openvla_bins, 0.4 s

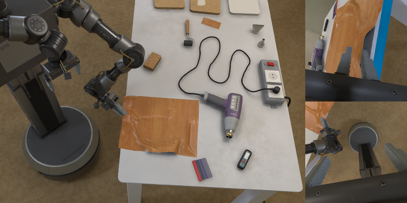R -337 -85 1255, -5 50 87, -73 57 -37, 110. L -152 64 1695, 74 66 11, -47 40 79, 19. Camera 1543, 5 -50 -87

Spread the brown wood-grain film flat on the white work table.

128 128 128 128 128 128 255 110 115 129 128 125 129 45
